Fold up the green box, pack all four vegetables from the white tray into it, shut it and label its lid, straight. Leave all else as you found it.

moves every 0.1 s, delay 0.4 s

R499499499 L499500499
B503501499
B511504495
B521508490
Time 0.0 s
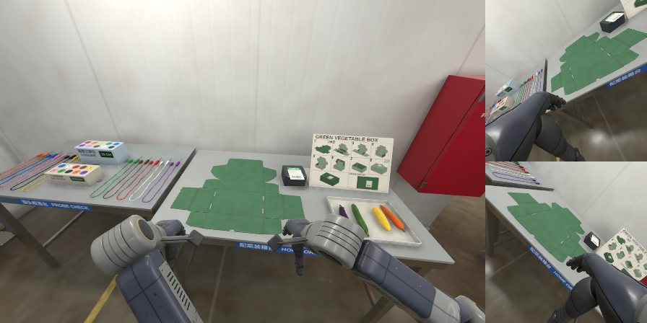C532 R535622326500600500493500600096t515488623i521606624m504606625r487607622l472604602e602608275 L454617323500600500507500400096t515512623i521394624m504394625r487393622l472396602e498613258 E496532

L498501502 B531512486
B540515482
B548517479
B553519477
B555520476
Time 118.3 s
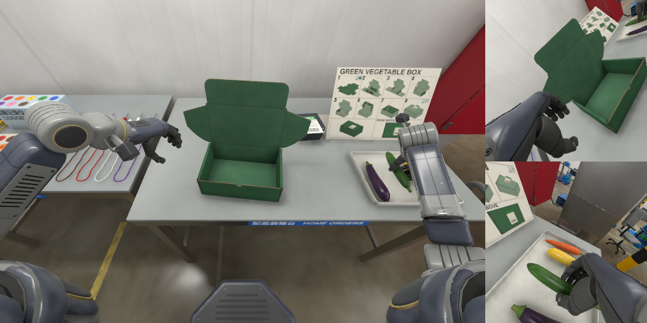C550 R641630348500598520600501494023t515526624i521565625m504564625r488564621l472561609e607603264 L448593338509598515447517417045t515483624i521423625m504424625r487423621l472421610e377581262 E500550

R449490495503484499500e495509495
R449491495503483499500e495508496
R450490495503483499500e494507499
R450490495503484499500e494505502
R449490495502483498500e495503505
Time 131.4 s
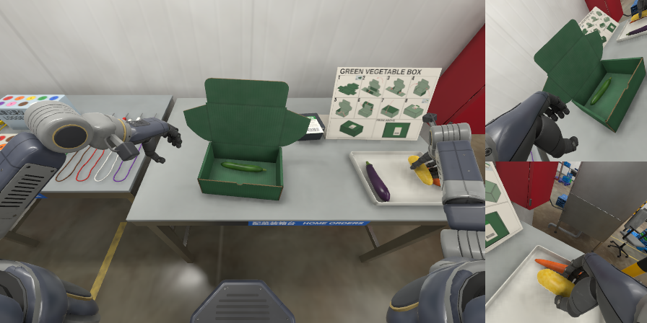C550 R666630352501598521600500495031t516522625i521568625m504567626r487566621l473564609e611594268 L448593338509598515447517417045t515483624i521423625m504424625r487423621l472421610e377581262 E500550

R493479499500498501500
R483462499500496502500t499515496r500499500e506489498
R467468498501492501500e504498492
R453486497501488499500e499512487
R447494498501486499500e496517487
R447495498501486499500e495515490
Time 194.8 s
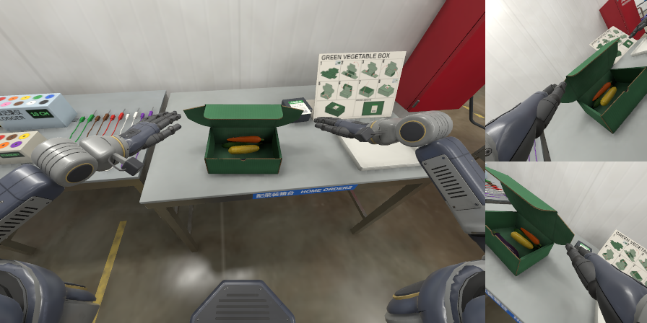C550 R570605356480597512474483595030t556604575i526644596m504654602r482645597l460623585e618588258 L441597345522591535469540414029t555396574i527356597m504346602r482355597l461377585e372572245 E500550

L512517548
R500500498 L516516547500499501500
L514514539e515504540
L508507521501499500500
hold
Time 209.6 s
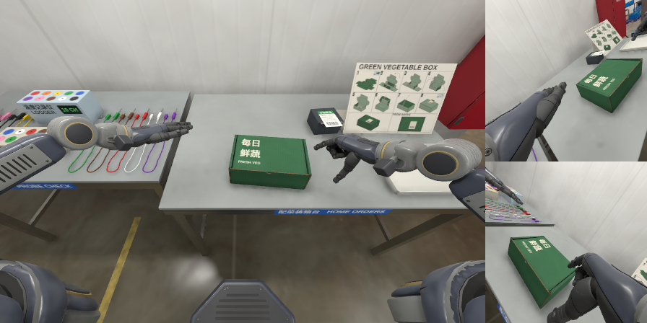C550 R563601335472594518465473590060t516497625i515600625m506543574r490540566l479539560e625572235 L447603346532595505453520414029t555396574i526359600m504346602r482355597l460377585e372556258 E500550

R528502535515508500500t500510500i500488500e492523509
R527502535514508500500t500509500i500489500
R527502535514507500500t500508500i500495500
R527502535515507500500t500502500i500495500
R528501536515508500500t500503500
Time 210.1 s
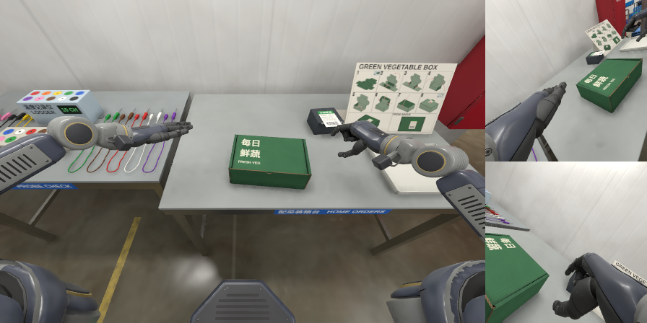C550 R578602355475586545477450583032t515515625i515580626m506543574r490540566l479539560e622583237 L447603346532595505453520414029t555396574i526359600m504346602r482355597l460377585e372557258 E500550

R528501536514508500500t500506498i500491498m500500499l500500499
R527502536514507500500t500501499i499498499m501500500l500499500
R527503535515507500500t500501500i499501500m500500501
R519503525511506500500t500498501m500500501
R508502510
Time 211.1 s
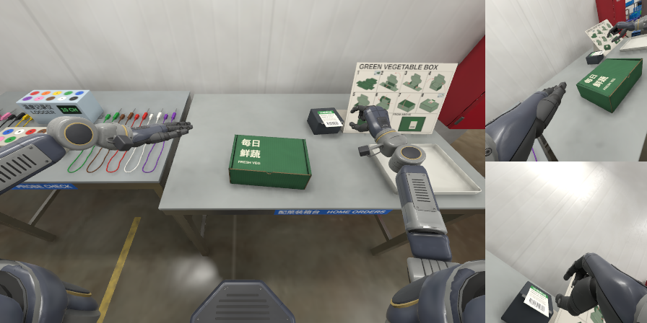C550 R604604390489558581493418557017t515524625i515569625m506543574r490540566l478539560e600612259 L447603346532595504453520414029t555396574i526359600m504346602r482355597l460377585e372556257 E500550

R499498500
hold
hold
R500501499
R499514502500501500500
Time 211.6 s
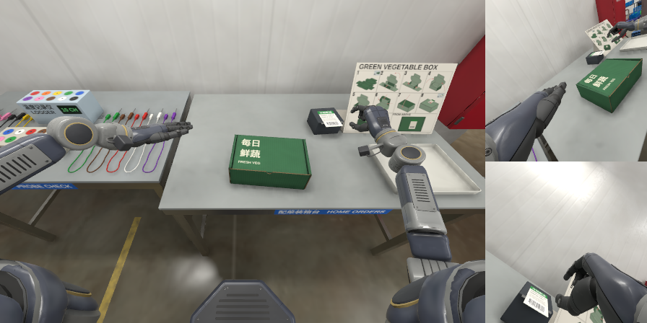C550 R604604390489557581493418557018t515524625i515569625m506543574r490540566l478539560e600612259 L447603346532595504453520414029t555396574i527358600m504346602r482355597l460377585e372556258 E500550

R497528505500502500500e483512506
R496534506500502500500e479514507
R497534507500502500500e477513509
R496532509500502500500e479510512
R497528511e482506514
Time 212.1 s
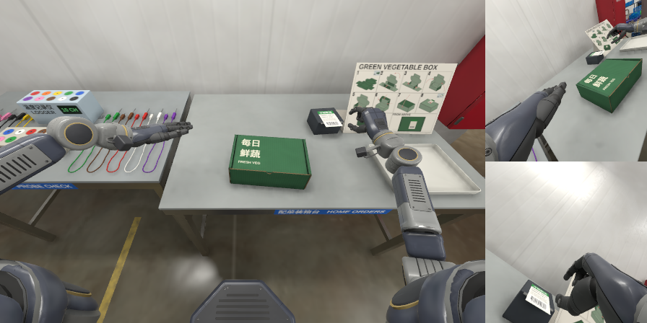C550 R603608391490558581494418557018t515524625i515569625m506543574r490540566l478539560e598614260 L447603346532595505453520414029t555396574i527358599m504346602r482355597l460377585e372556258 E500550

R498519514500501499500e488500517
R498509517e493495520
R498502518501501500500e496492520
R497500518
R498498517
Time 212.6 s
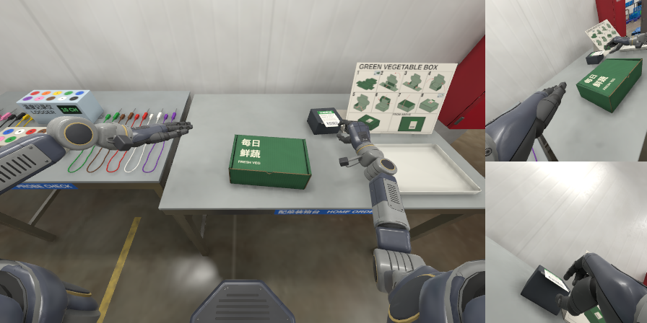C550 R602625396492558581495418557018t515524625i515569625m506543574r490540566l478539560e588619266 L447603346532595505453520414029t555396574i527358599m504346602r482355597l460377585e372556258 E500550

R499499515
R499499509
hold
hold
hold
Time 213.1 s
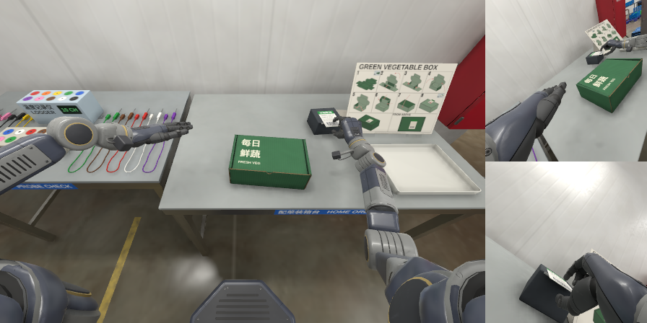C550 R601627407493557582495418557018t515524625i515569625m506543574r490540566l478539560e585616276 L447603346532595505453520414029t555396574i527358599m504346602r482355597l460377585e372556258 E500550

Li500498497
hold
hold
R501500498
hold
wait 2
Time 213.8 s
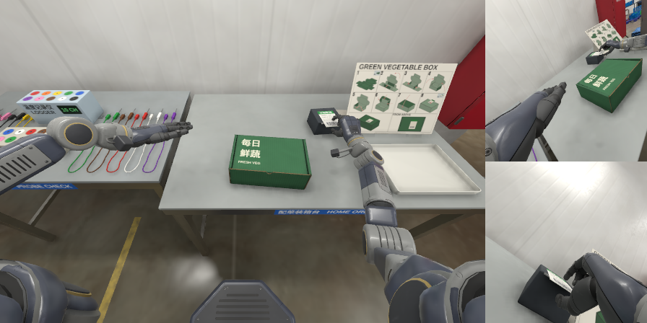C550 R601627408493557582495418557018t515524625i515569625m506543574r490540566l478539560e584614279 L447603346532595505453520414029t555396574i526358599m504346602r482355597l460377585e372556258 E500550

Rt500507500i500495500
hold
Rt500506500i500495500
Rt500505500i501495500
Rt500505500i501495500
Rt500505500i501495500
Rt500505500i500495500
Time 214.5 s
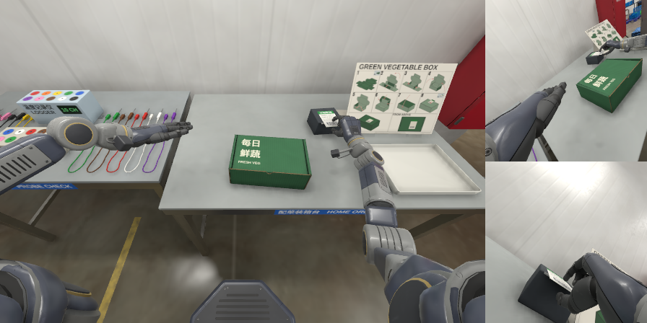C550 R601627408493557582495418557011t515529625i515566625m506543574r490540566l478539560e584614279 L447603346532595505453520414029t555396574i526359600m504346602r482355597l460377585e372556258 E500550

Rt500505500i500495500
Rt500505500i500495500
Rt500506500i500499500
Rt500505498i501495498
Rt501509496i502490496m500500497r500500498l501501498
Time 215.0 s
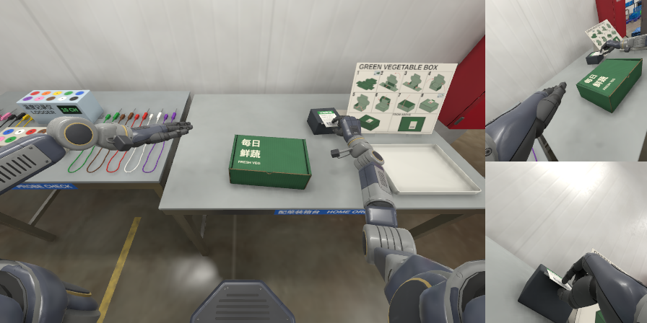C550 R601627408493557582495418557001t515535625i516560626m506543574r490540566l478539560e584614279 L447603346532595505453520414029t555396574i526359600m504346602r482355597l460377585e372556258 E500550

Rt501512495i503484494r500500497
Rm500500497r500500497l501501497
R500499499m500500497r500500497
R499495500m500500497r500500497l500500498
R499491502i502485494m500500497r500500497l500500498
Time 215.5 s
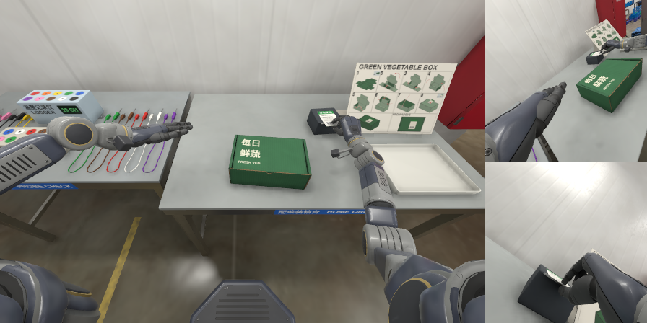C550 R601627408493557582495418557000t515541624i516557626m506543574r490540565l479539559e584614279 L447603346532595505453520414029t555396574i526359600m504346602r482355597l460377585e372556258 E500550

R499486503m500500497r500500497l500500498
R499481505m500500497l500501498
R499475507m500500497r500501497l500501498
R499471509m500500497l500501498
R499468510t502510496i502488495l500501498
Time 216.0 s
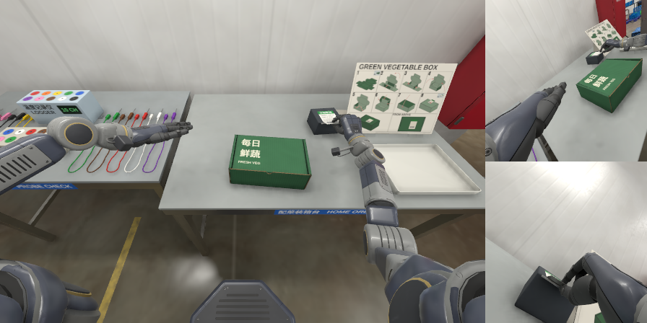C550 R601625409494557582495418557000t515543623i517555625m506543569r490540561l479540556e585614279 L447603346532595505453520414029t555396574i526359600m504346602r482355597l460377585e372556258 E500550

R500462507499499500500m500501498r499501499e521479505
R501455500e531473499
R504456486498497499500
R507464470496494498500r500502499l500500499
R510472459494493498500
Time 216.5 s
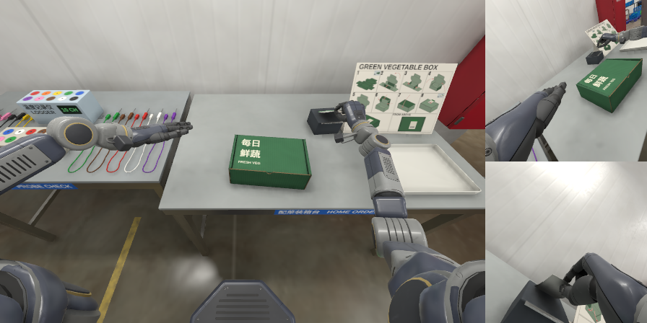C550 R600611414493557582495418557000t515543623i516553625m506544564r490541557l478541552e589608282 L447603346532595505453520414029t555396574i526359600m504346602r482355597l460377585e372556257 E500550

R509476456493492498500e536470465
R508477456493491498500e529471467
R508476456493491498500e522475469
R505476456493491498500e517478470
R499477456493491498500e513480471
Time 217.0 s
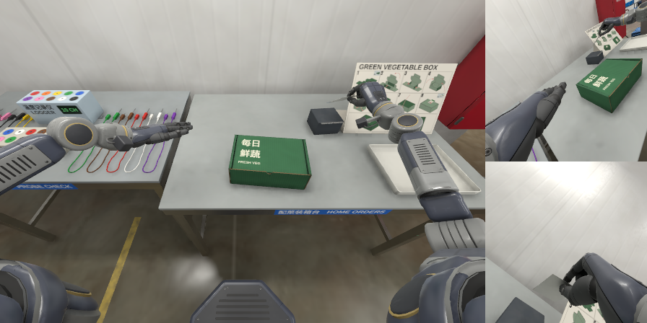C550 R603593406490561579490421560000t515543623i516553625m506545563r490543556l478542551e610593272 L447603346532595504453520414029t555396574i526359600m504346602r482355597l460377585e372557257 E500550

R490480457493491498500e511479471
R479484459494491498500e508482474
R470488461494492498500e506483475
R466491464495493499500e504483478
R464493465495493499500e503483479
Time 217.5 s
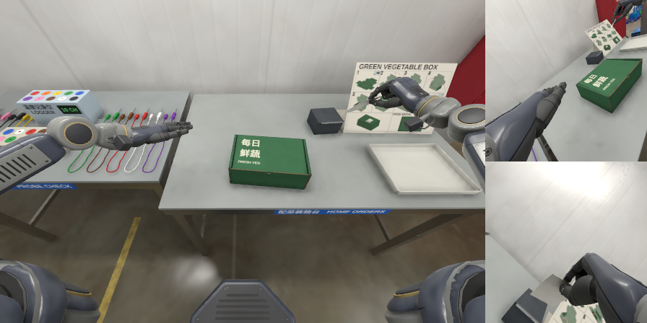C550 R606580379481572566476431568000t515543623i516553625m506545563r490543556l478542551e622579253 L447603346532595504453520414029t555396574i526359600m504346602r482355597l460377585e372556258 E500550

R464493466495493498500e502482482
R464494466494493498500e501483485
R464493466494493498500e501482484
R464493466495493498500e500480485
R464493465495493499500
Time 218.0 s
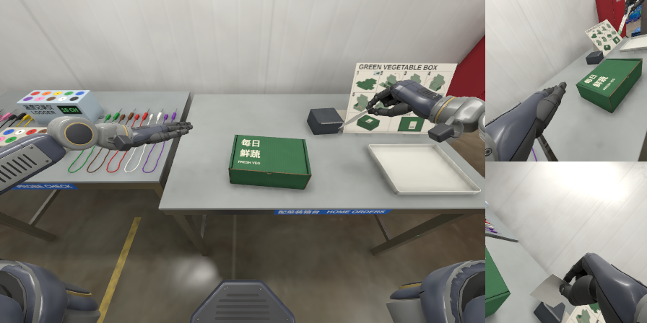C550 R592575360476579556465439571000t515543623i516553625m506545563r490543556l478542551e625569238 L447603346532595504453520414029t555396574i526359600m504346602r482355597l460377585e372557258 E500550

R472495473496495499500
R487498487
hold
hold
hold
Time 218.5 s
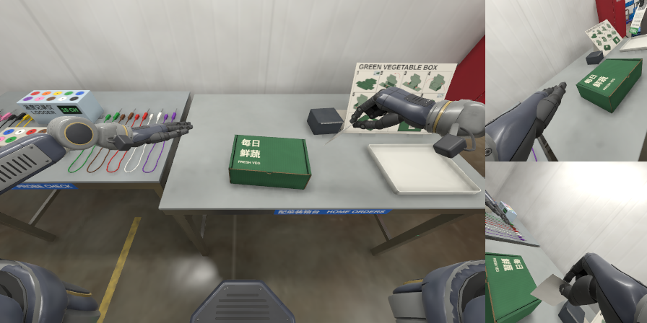C550 R570571340472586544453448572000t515543623i516553625m506545563r490543556l478542551e625559229 L447603346532595505453520414029t555396574i526358600m504346602r482355597l460377585e372557258 E500550

R500499499500499500500
B500500499
B497503490
B491509474
B486515457
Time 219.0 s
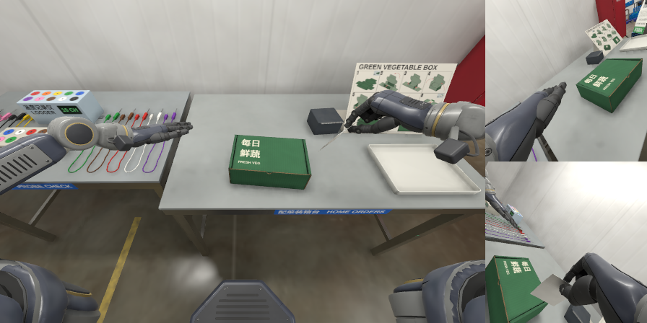C550 R566571337472587541452450572000t515543623i516553625m506545563r490543556l478542551e625557228 L447603346532595504453520414029t555396574i526358600m504346602r482355597l460377585e372557258 E500550

B482519445
B481521439
B481520441
B484517449
B488512463
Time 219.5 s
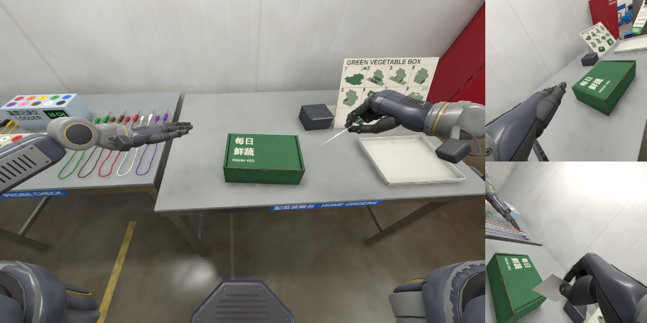C550 R566571336472587541451450572000t515543623i516553625m506545563r490543556l478542551e624558228 L447603345532595504453520414029t555396574i526358599m504346602r482355597l460377585e372556257 E500550

B494506480
hold
hold
hold
hold
